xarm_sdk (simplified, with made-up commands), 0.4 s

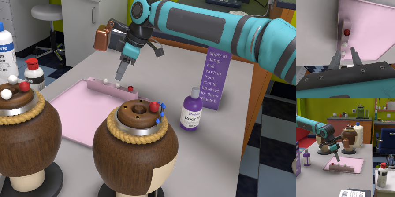R 609 -610 93, 34 -4 -94, 10 99 0, 32. Camera 603 240 549, -9 -84 -54, -99 6 8
arm.set_servo_cartesian([609.5, -610.3, 92.8, -179.9, 20.1, 174.2])
arm.set_gripper_position(249)

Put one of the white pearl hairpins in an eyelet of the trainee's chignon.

arm.set_servo_cartesian([609.6, -612.6, 81.6, -179.9, 20.1, 174.2])
